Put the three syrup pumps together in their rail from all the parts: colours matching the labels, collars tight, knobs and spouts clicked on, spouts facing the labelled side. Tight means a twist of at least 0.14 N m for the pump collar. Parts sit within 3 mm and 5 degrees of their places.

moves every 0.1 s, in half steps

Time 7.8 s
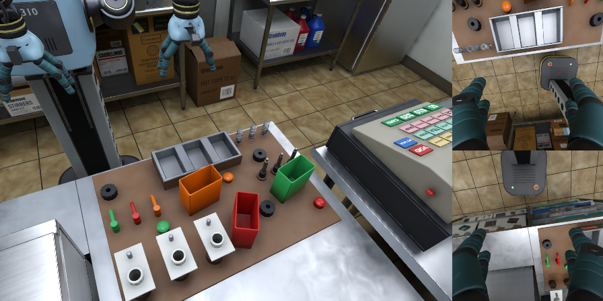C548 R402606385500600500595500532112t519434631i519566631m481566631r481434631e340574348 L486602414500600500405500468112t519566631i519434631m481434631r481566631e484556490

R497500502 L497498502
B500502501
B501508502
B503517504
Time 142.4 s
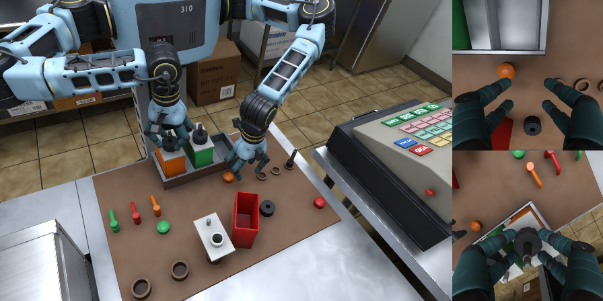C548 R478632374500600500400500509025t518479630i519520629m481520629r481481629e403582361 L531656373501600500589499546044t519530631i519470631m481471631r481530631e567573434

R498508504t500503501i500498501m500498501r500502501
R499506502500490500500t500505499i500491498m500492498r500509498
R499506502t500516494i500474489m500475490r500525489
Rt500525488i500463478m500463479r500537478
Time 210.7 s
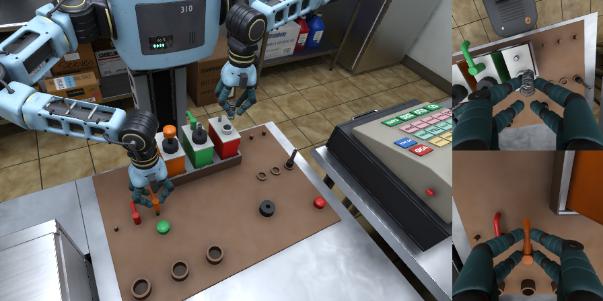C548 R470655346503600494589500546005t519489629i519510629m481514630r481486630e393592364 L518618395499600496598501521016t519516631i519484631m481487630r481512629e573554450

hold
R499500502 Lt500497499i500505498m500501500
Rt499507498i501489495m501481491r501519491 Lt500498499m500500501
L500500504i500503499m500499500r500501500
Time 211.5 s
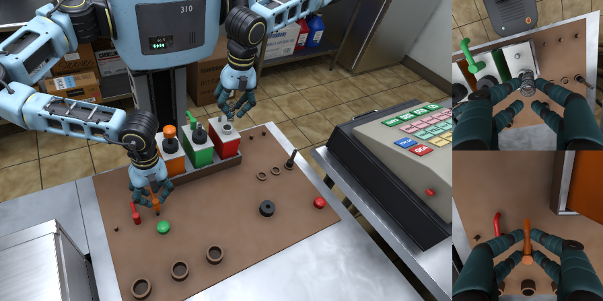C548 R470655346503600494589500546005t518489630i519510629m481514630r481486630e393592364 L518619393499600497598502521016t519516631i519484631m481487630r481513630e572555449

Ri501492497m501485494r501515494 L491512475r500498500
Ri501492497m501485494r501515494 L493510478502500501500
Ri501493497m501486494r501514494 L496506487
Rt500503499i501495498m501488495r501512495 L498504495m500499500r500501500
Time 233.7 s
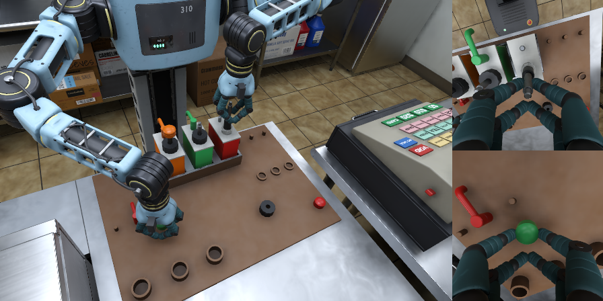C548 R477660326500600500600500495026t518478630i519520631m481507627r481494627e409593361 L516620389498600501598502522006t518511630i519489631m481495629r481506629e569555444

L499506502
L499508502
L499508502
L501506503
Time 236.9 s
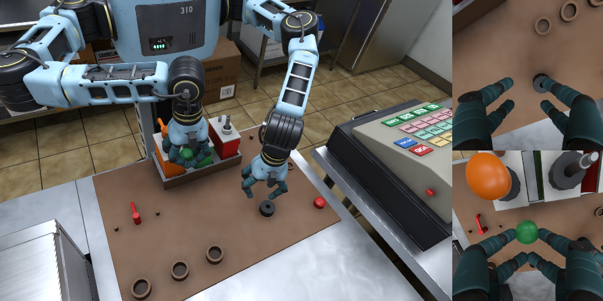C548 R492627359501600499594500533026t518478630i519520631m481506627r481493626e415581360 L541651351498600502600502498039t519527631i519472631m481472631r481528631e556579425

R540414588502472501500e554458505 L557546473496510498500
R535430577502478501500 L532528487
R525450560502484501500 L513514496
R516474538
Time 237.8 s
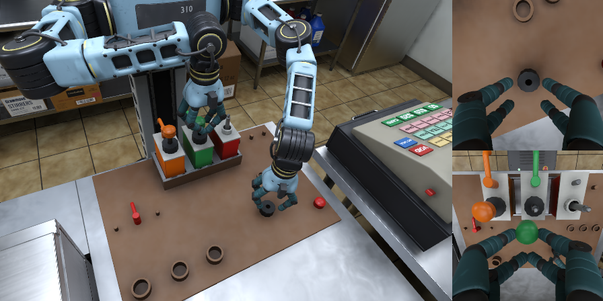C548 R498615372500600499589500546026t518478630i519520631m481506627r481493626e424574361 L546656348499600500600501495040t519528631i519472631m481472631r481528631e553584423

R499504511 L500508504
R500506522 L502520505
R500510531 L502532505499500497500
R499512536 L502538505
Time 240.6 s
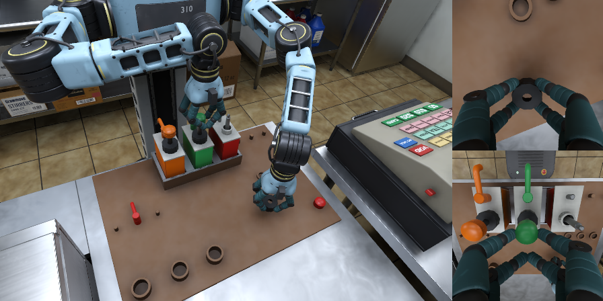C548 R499618380500600499589500546026t518478631i519520630m481506627r481494626e426576361 L547660349500600500600500495021t519517630i519481630m481482630r481517630e554586423

hold
hold
R501502503
R501506503i499481493r500504499
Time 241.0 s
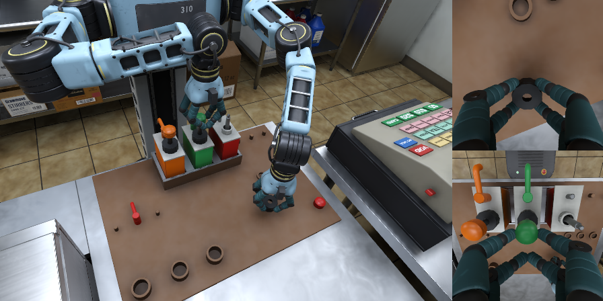C548 R499618379500600499589500546026t518478631i519520630m481506627r481494626e426576361 L547660349500600500600500495021t519517630i519481630m481482630r481517630e554586423

R502510501
R501512503
R499514502
R498512504t500508498i499486495m500498499r500502499
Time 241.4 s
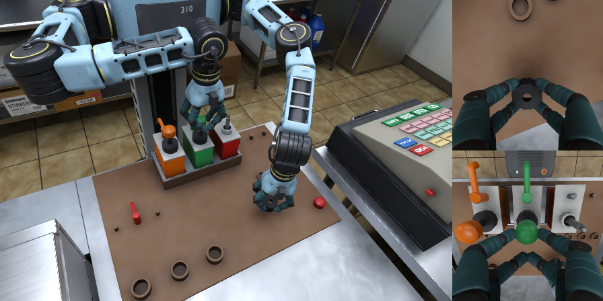C548 R499620379500600499589500546026t518478631i519520630m481506627r481494627e426577361 L547660349500600500600500495021t519517630i519481630m481482630r481517630e554586423

R499510502t500503500i500495499m500499500r500501500
Rt500499500i500501500m500501500r500499500
R499502502t500497500i500503500m500503500r500497500
Rt500495500i500505500m500505500r500495500 L498496504
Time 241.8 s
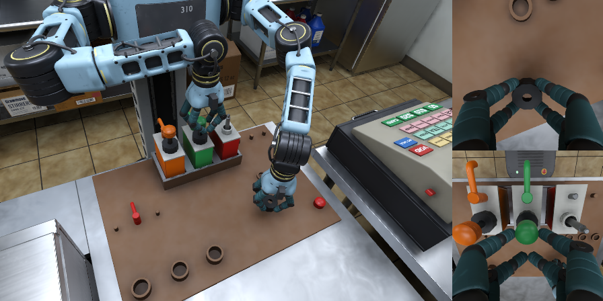C548 R499622380500600499589500546031t518475631i519522631m481509627r481492627e426577361 L547660349500600500600500495021t519517630i519481630m481482630r481517630e554586423

Rt500493500i500507500m500514503r500485503 L495480504
R499496502t500497500i500504500m500515503r500484503 L492460512500502500500
R497478501t500501500m500513503r500487503e499484502 L481434524500512500500
R496458495t500504500i500499500m500507502r500494502 L468418540500524500500
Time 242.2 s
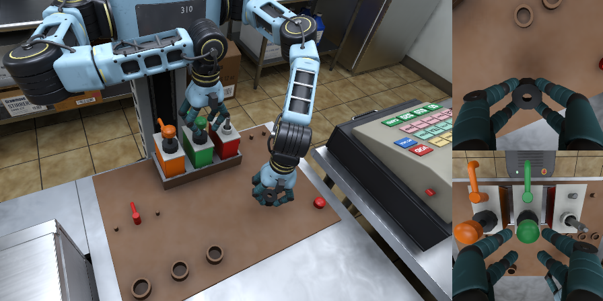C548 R499620379500600499589500545039t518472631i519527631m481523630r481476630e426577361 L545652351500600500600500491021t519517630i519481630m481482630r481517630e556582425

R489448483t500503500r500497501 L456412554499534502500t499484494i501526488m501526487r501476489
R482452466498500499500t500501500i500500501r500499500 L447414563501540503500t499482493i501529486m501529485r501473487
R471478442t500505499i500492499m500492499r500508499 L442418569501542503500t499480492i501532484m501531483r501471485e530442534
R459508422498500499500t500503500i500496500m500498500r500502500 L439422570502544501500i501531484m501531483r501471484
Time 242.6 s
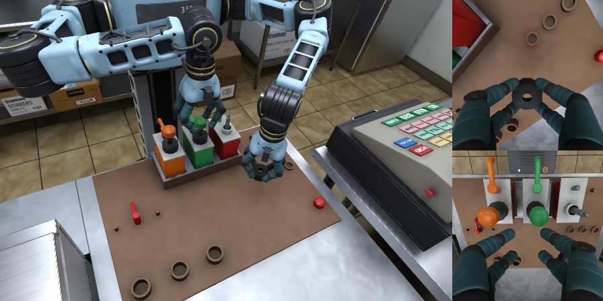C548 R496613372501600499589500546031t518476631i519524631m481522631r481478631e422574361 L536638361500600499595500469020t519517630i519481630m481482630r481517630e563571431

R449536411496500498500t500508498i500488497m500489497r500511497 L436424571502544501500t499481492i501530485m501530484r501472485
R442554407t500500501i500499500m500500501r500500501 L435426572502544501500i501530485m501530484r501472485
R434564410496500500500t500499501i500502501m500502501r500497501 L434428574502544501500t499482492i501529485m501529485r501473486
R425568418496500500500 L436428575504544502500
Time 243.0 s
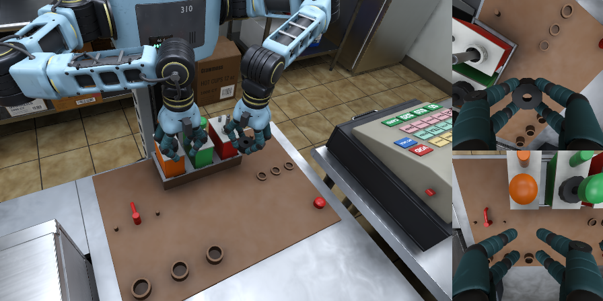C548 R486623356502600498589500546027t518478631i519521631m481520631r481479631e411579360 L525625373500600498584499445020t519517630i519481630m481482630r481517630e567563437

R415568429 L436432575504542502500i501529486m501529485r501473486
R408568439494500499500i500501500r500499500e412526517 L438436571502540501500
R401570448m500501500e411524524 L448450561502532501500
R400574457496500500500e411520528 L460466547502522501500
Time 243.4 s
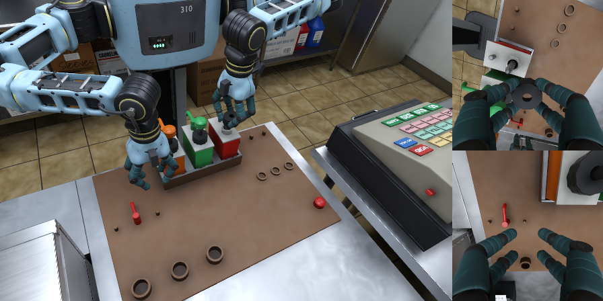C548 R470635345503600495589500546028t518478631i519522631m481522631r481478631e396584363 L516615384499600499570500429020t519517630i519481630m481482630r481517630e568557441

R408580464496500498500 L476482528i501529486m501529485r501473486
R423586471 L490492515502506501500i501529486m501529485r501473486
R447578481 Lt499485494i501525488m501525488r501477489
R471566491497500501500 Lt499488496i501520492m501520491r501482492
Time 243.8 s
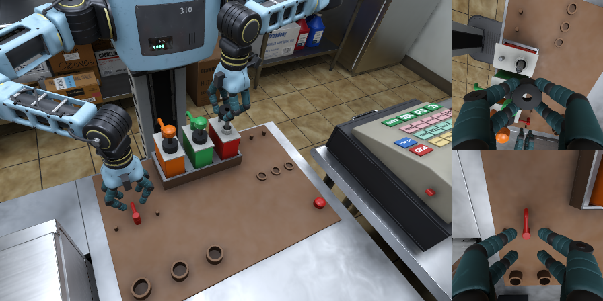C548 R457649340504600495589499546028t518478631i519522631m481522631r481478631e384588368 L513614386499600499567500426020t519517630i519481630m481482630r481517630e568557442

R488540498 Li501520492m501520491r501482492
Li501520492m501520491r501482492
Li501520492m501520491r501481492
Li502520492m501520491r501481492
Li502520492m502520491r502482492
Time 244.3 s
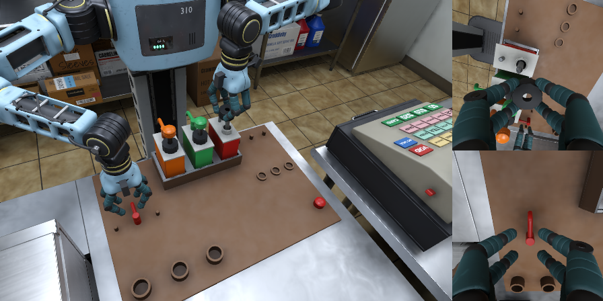C548 R456653340503600494589500546028t518478631i519522631m481522631r481478631e383589369 L513614386499600500567501426021t519518630i519481630m481482630r481517630e568557442

Li502520492m502520491r502482492
Li502520492m502520491r502482492
Li502520492m502520491r502482492
R503498504 Li502520492m502520491r502482492
Li502520492m502520491r502482492
R503498504 Li502519493m502520492r502482493
Li502519493m502520492r502482493
Li502520492m502520492r502482493
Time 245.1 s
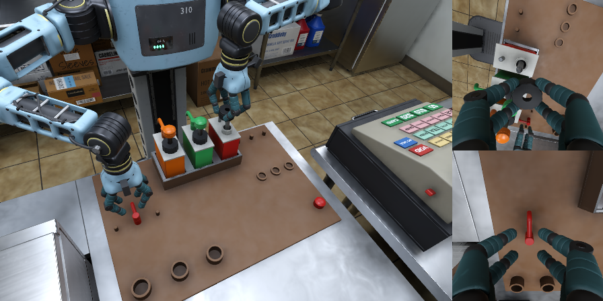C548 R457653340503600494589500546028t518478631i519522631m481522631r481478631e383589368 L513614386499600500567501426021t519518630i519481630m481482630r481517630e568557442

Lt499488496i502520492m502520492r502482493
Li502520492m502520492r502482493
L501502507i502519492m502519492r502482493
L502504517i502519493m502519492r502482493
L507508526i502519493m502519492r502482493
R501498503 L510510532i502519493m502519492r502482493
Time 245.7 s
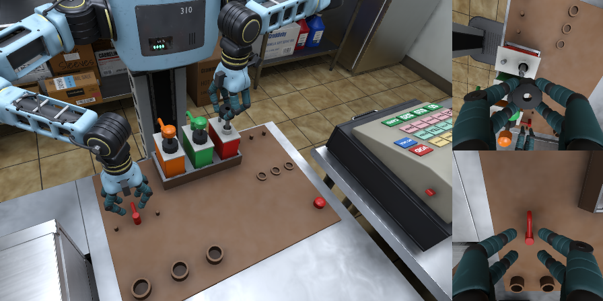C548 R457653340503600494589500546028t518478631i519522631m481522631r481478631e383589368 L514615389499600500567501426021t519518630i519481630m481482630r481517630e569557443

L510510532i502519493m502519492r502483493
L508508529501500498500i502519493m502519492r502483493
L505512521i502519493m502519492r502483493
L503520511i502519493m502519492r502483493
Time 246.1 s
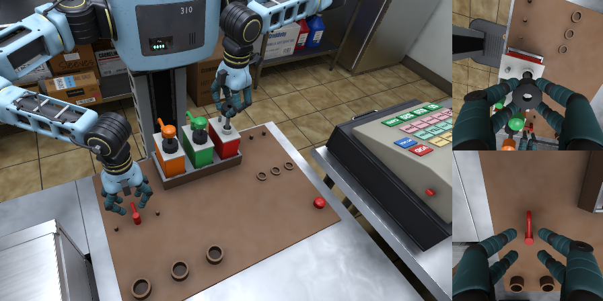C548 R457653340503600494589500546028t518478631i519522631m481522631r481478631e383589368 L515617393499600500567500426021t519518630i519481630m481482630r481517630e571558446

L502526505i502519493m502519492r502483493e502504496
L501528503i502519493m502519492r502483493
L501526503i502519493m502519492r502483493
L500524504i502518493m502519492r502483493
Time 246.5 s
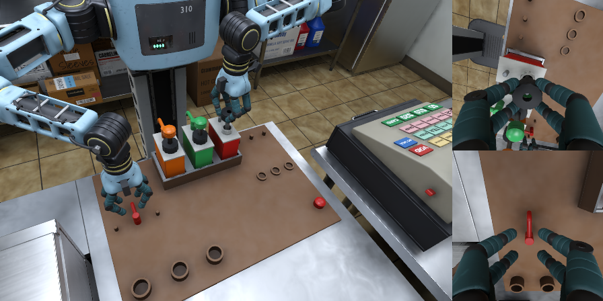C548 R457653340503600494589500546028t518478631i519522631m481522631r481478631e383589368 L515622393500600500567500426021t519518630i519481630m481482630r481517630e572558445

L498518504500492500500i502518492m502518492r502483493
L499514502500476500500i502518492m502518492r502483493
L501512503500464500500t499489496i502518493m502518492r502483493
L501510503500456500500t499488496i502519493m502519492r502483493
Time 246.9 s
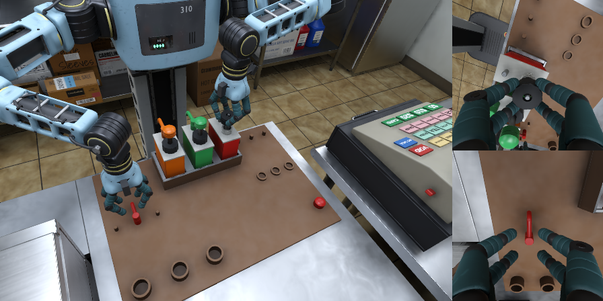C548 R457653340503600494589500546028t518478631i519522631m481522631r481478631e383589368 L515625393500600500577501436021t519518630i519481630m481482630r481517630e571559444

L501508503500454500500t499487495i502521492m502521491r502481492
L501506503500454500500t499485494i502524490m502524489r502478490
L501506503500454500500t499483493i502526488m502526487r502475488
L501506503500454500500t499482492i502527487m502527486r502474487
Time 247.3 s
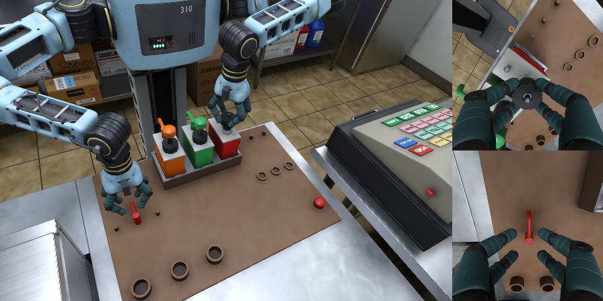C548 R457653340503600494589500546028t518478631i519522631m481522631r481478631e383589368 L515626393500600500590501457020t519518630i519481630m481482630r481517630e571559444

L499504502500462500500i502527487m502527486r502474487
Li502527487m502527487r502474488
Lt499485494i502524489m502524489r502478490
Lt499488496i502520492m502520492r502482493
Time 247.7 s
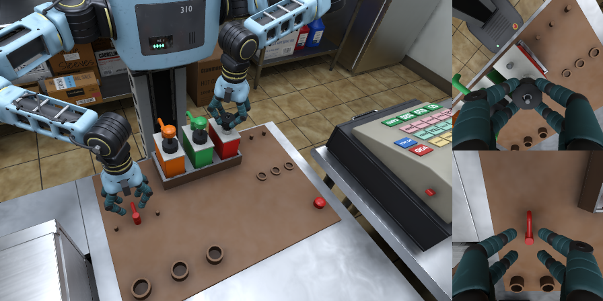C548 R457653340503600494589500546028t518478631i519522631m481522631r481478631e383589368 L515627393500600500596500472020t519517630i519481630m481482630r481517630e571558444

Li502520492m502520492r502482493
Li502520492m502520492r502482493
L501500503i502519492m502519491r502482492
L501506503i502519493m502519492r502482493
L503510504t499488496i502519493m502519492r502482493
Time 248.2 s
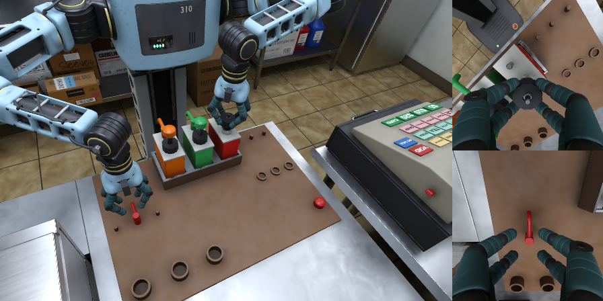C548 R457653340503600494589500546028t518478631i519522631m481522631r481478631e383589368 L515627393500600500596501472021t519518630i519481630m481482630r481517630e571558444

L503514504500498500500i502518493m502519493r502483493
L501514503498496499500i502518493m502518493r502483493
L501512503498484499500i502518493m502518493r502483493
L501510503500470500500t499489496i502518493m502518492r502483493
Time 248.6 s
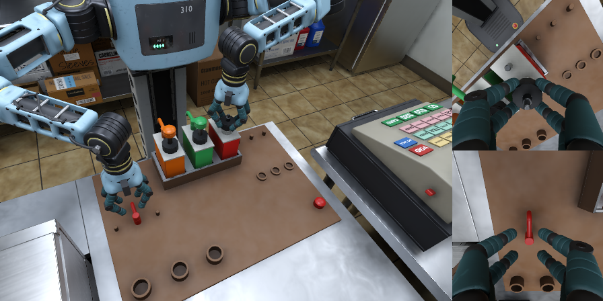C548 R457653340503600494589500546028t518478631i519522631m481522631r481478631e383589368 L515629393500600500597500475021t519518630i519481630m481482630r481517630e571559444

L501508503500458500500i502518493m502518492r502483493
L499508502500454500500i502518493m502518492r502483493
L499508502500454500500t499487495i502521491m502521491r502481491e494488499
L501506503500456500500t499485494i502524490m502524489r502478490e496490500
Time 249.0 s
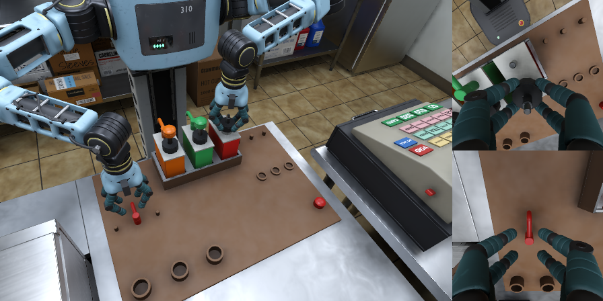C548 R457653340503600494589500546028t518478631i519522631m481522631r481478631e383589368 L515631393500600500600500501021t519518630i519481630m481482630r481517630e570558443

L501506503499470502500t499483493i502526488m502526487r502475488
L502506505499484502500i502526487m502526487r502475488
L503506504t499486495i502523490m502523490r502479491
L501506503500504500500t499489496i503518493m503518493r503483493
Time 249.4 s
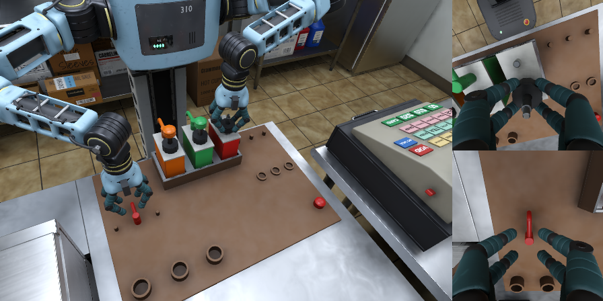C548 R457653340503600494589500546028t518478631i519522631m481522631r481478631e383589368 L516632393499600500599501514020t519518630i519481630m481482630r481517630e570558444

L501504503500528500500i503518493m503518493r503483493
L501502503500556500500t499488495i503520492m503520491r503482492
L501502503500588500500t499485494i502523490m502523489r502478490
L501502503498612499500t499483493i502526488m502526487r502475488
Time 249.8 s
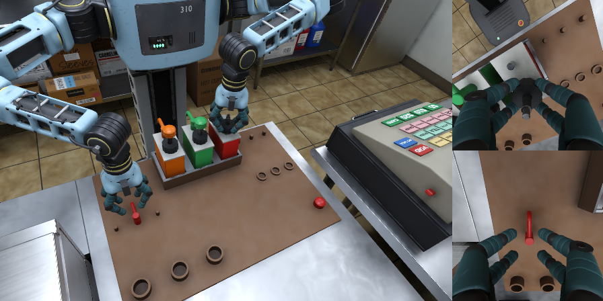C548 R457653340503600494589500546028t518478631i519522631m481522631r481478631e383589368 L516633393499600500599501487020t519518630i519481630m481482630r481517630e571559444

L501502503498624499500t499482492i502528486m502528485r502473486
L501502503497630501500i502528486m502528486r502474487
L501502503500630500500i502528486m502528486r502474487e505516498
L501502503500630500500i502529485m502528485r502473486
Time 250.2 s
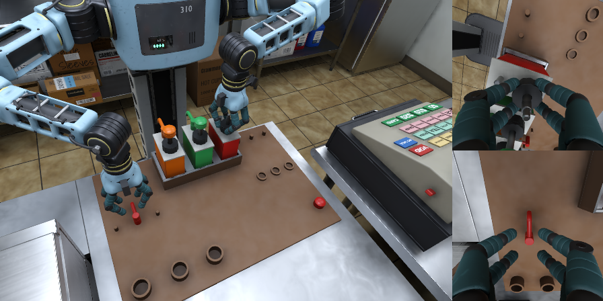C548 R457653340503600494589500546028t518478631i519522631m481522631r481478631e383589368 L516633393499600500564500423020t519517630i519481630m481482630r481517630e572563443

L501502503498630499500t499482492i502529485m502529485r502473486
L501502503497630501500i502529485m502529485r502472486
L501502503497630501500i502529485m502529485r502472486
L501502503499632502500i502529485m502529485r502472486e504514497
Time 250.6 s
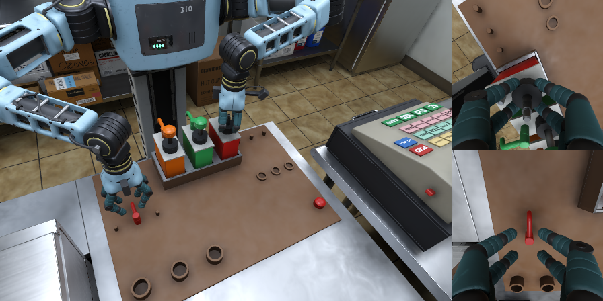C548 R457653340503600494589500546028t518478631i519522631m481522631r481478631e383589368 L516633393499600500493500400020t519517630i519481630m481482630r481517630e573566443

L499502502500632500500i502529485m502529485r502472486
L499502502498630499500i502529485m502529484r502472485
L501502503497630501500i502529485m502529484r502472485
L501502503497630501500i503529485m502529484r503472485
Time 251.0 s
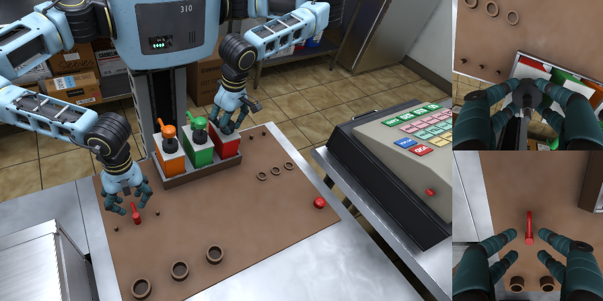C548 R457653340503600494589500546028t518478631i519522631m481522631r481478631e383589368 L515633393499600500425499434020t519517630i519481630m481483630r481517630e574568443

L501500503499630502500i503529485m502529485r503472485
L499500502500630500500t499481492i503529485m503529485r503472485e503510499
L501500503500630500500i503530485m503529485r503472485
L499500502497630501500i503530485m503529485r503472485
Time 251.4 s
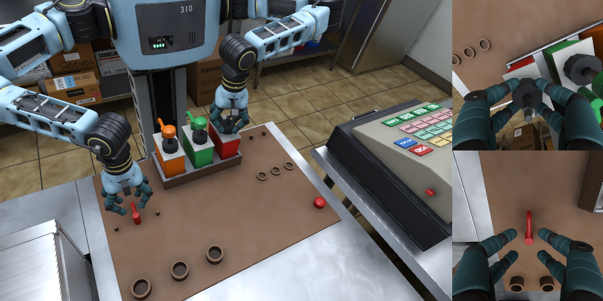C548 R457653340503600494589500546028t518478631i519522631m481522631r481478631e383589368 L516633393499600501400499505020t519517630i519481630m481483630r481517630e574570442

L499500502497628501500i503529485m503529485r503472485
L499500502499628502500i503529485m503529485r503472485
L501500503500628500500t499482492i503529485m503529485r503472485e501508498
L499500502500630500500i503529485m503529485r503472485
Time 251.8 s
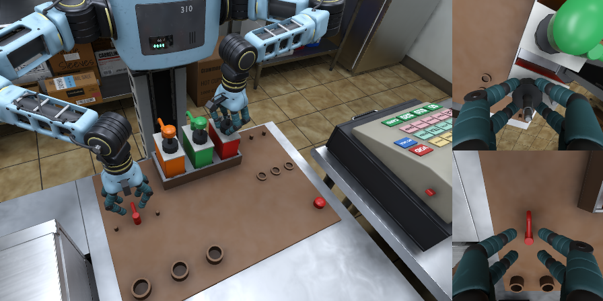C548 R457653340503600494589500546028t518478631i519522631m481522631r481478631e383589368 L516633393499600501432499573020t519517630i519481630m481483630r481517630e574572442

L499500502499630502500i503529485m503529485r503472485
L499500502499630502500i503529485m503529485r503472485
L501500503497628501500i503529485m503529485r503472485
L501500503498626499500i503529485m503529485r503472485e502504501
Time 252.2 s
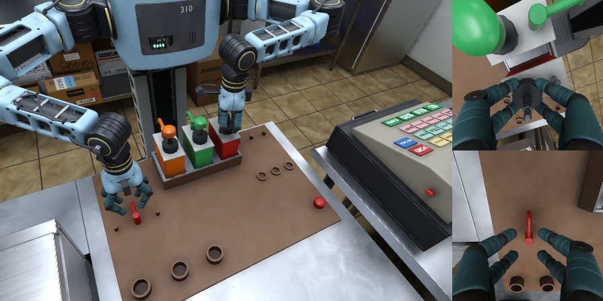C548 R457653340503600494589500546028t518478631i519522631m481522631r481478631e383589368 L516633393499600500503500600020t519517630i519481630m481483630r481517630e575574442

L498500504500614500500i503529485m503529485r503472485
L498500504500596500500i503529485m503529485r503472485
L499500502500562500500i503529485m503529485r503472485
Li503529485m503529485r503472485
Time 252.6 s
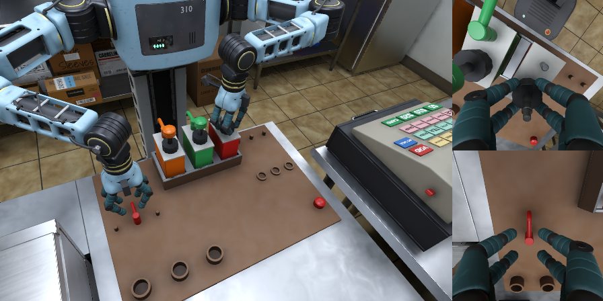C548 R457653340503600494589500546028t518478631i519522631m481522631r481478631e383589368 L516633393500600500555500584020t519517630i519481630m481483630r481517630e575575442

Li503530485m503529485r503472485
Lt498487495i503522490m503522490r503479490
Lt498488496i503521491m503520491r503481492
Li503521491m503521491r503480491
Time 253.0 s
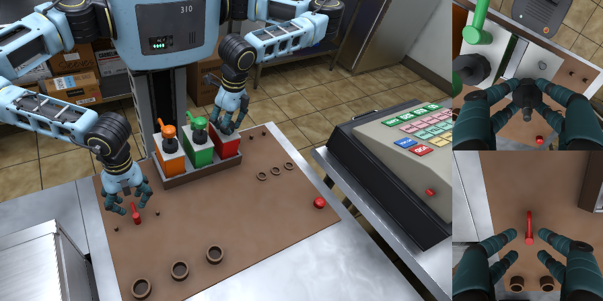C548 R457653340503600494589500546028t518478631i519522631m481522631r481478631e383589368 L516633393500600500561500579021t519518630i519481630m481482630r481517630e575575442

Lt500493498i502511496m502511496r502490496
L501498503t500499500i500499500m500501500r500499500
L501496503t500501500i500498500m500498500r500502500
L501492503t500503500i500496500m500496500r500504500
L501490503t500507500i500493500m500493500r500508500
L501488503t500509500i500492500m500492500r500509500
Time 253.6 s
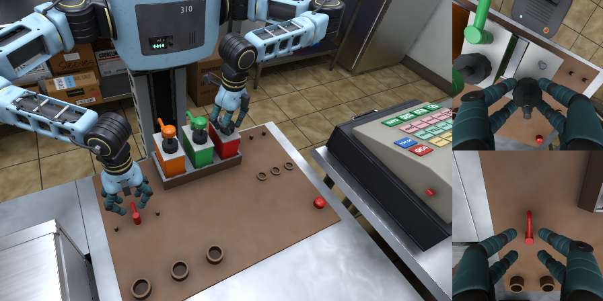C548 R457653340503600494589500546028t518478631i519522631m481522631r481478631e383589368 L516633393500600500561500579028t519521631i519478630m481479630r481521630e575575442

L501490503499484502500i500495500
L501494503499458502500t500503501r500503501
L501496503500424500500m500499501
L501498503502396501500t500499500
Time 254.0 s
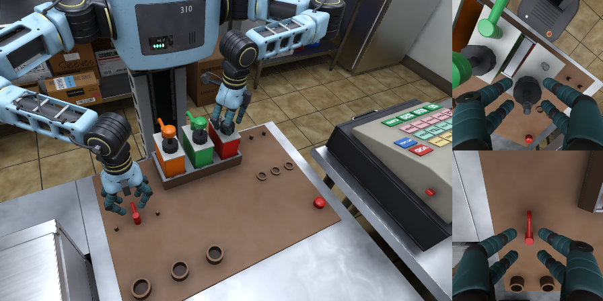C548 R457653340503600494589500546028t518478631i519522631m481522631r481478631e383589368 L516631393499600500543500590041t519529631i519472631m481472631r481528631e575574442

L501500503502378501500e499488502
L501500503500370500500i500500501
L501500503500368500500
L499498502500368500500
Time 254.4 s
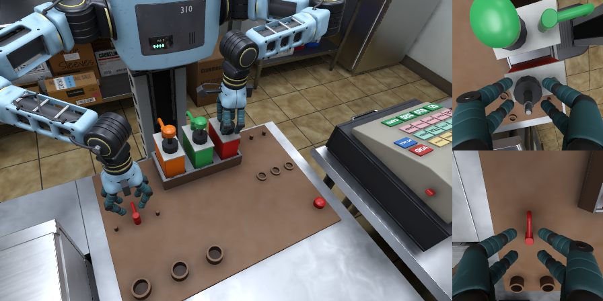C548 R457653340503600494589500546028t518478631i519522631m481522631r481478631e383589368 L516631393499600500470500595040t519528631i519471631m481472631r481528631e575572443

L499498502500368500500
L501498503500366500500e497486501
L501500503500366500500
L501500503502366501500
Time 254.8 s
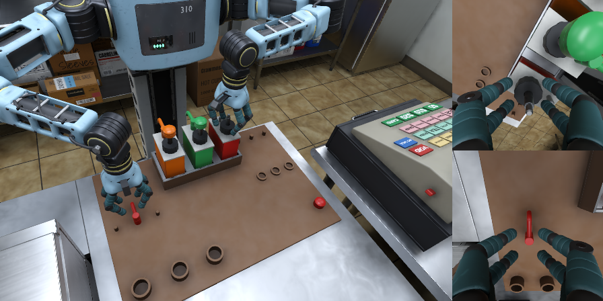C548 R457653340503600494589500546028t518478631i519522631m481522631r481478631e383589368 L516631393499600500411499545040t519528631i519471631m481472631r481528631e574570443

L501500503502368501500
L501498503500368500500e496484500
L499498502500368500500
L498498504501366498500
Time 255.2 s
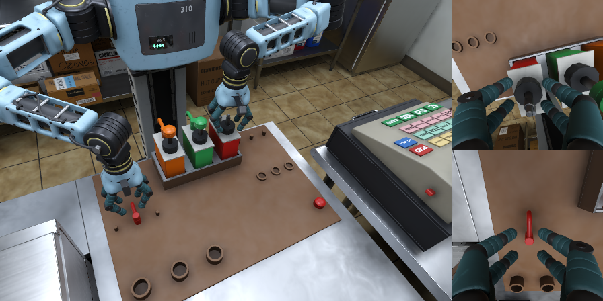C548 R457653340503600494589500546028t518478631i519522631m481522631r481478631e383589368 L516631393499600500405499468040t519528631i519472631m481472631r481528631e574568443

L498498504503366499500
L501500503502368501500e495482502
L501500503500368500500
L501500503500368500500
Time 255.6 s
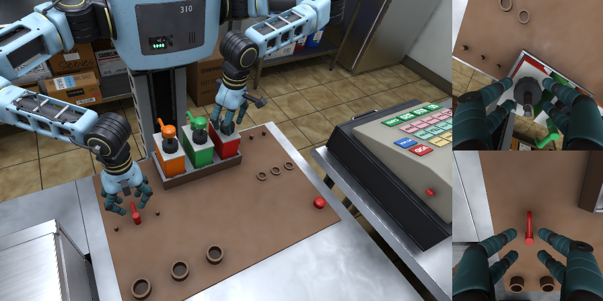C548 R457653340503600494589500546028t518478631i519522631m481522631r481478631e383589368 L516631393499600500448500415040t519528631i519472631m481472631r481528631e573565443

L501498503501366498500
L501498503502366501500
L501498503502366501500
L501500503502368501500e491480500
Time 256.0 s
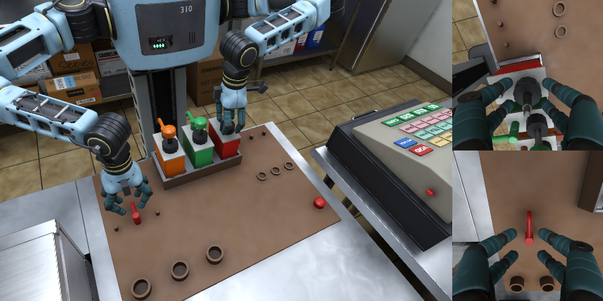C548 R457653340503600494589500546028t518478631i519522631m481522631r481478631e383589368 L516631393499600500534501406040t519528631i519472631m481472631r481528631e573563444

L499500502501368498500
L499500502501368498500
L499498502500366500500
L501498503502366501500
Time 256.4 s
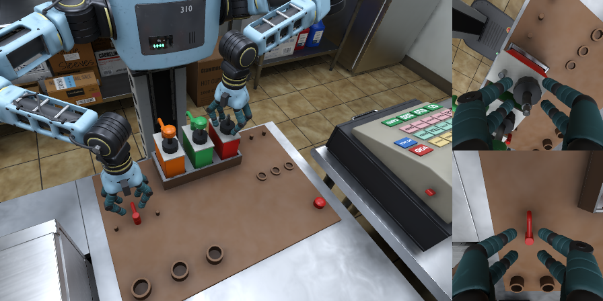C548 R457653340503600494589500546028t518478631i519522631m481522631r481478631e383589368 L516631393500600500591500459040t519528631i519472631m481472631r481528631e571559444

L501500503502376501500t500490500i500511500m500506500r500489500
L501504503502390501500e488480501
L501506503500420500500t500495501i500506500m500506500r500494500
L501508503500454500500t500497500m500506499r500496499
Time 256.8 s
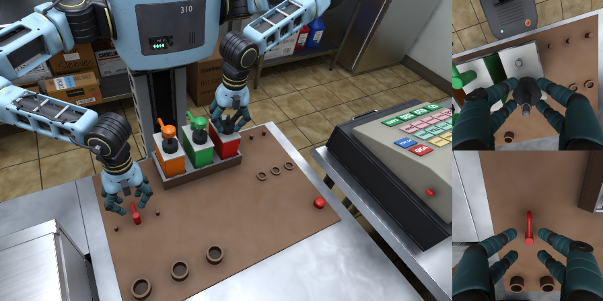C548 R457653340503600494589500546028t518478631i519522631m481522631r481478631e383589368 L516632393499600500597501524024t519520631i519480632m481477631r481520631e569555444

L501508503t500496499i500507498m500506498r500494498
L501508503t500487495i500520492m500518493r500481493
Lt500481491i500531485m500528487r500471486
hold
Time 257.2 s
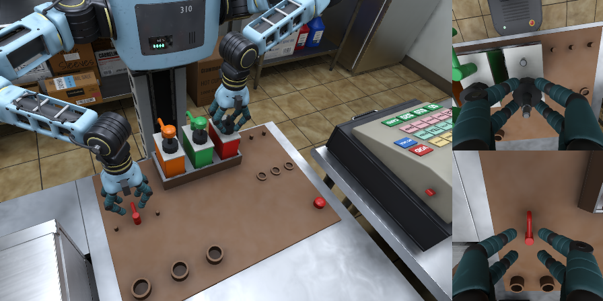C548 R457653340503600494589500546028t518478631i519522631m481522631r481478631e383589368 L516632393499600500595501532018t519516630i519482630m481481630r481518630e569555444

L501506503500516500500t499485494i500528487m500525489
L501506503500544500500i500526488r500473488
L501508503500578500500
L501508503500608500500m500523490r500474488
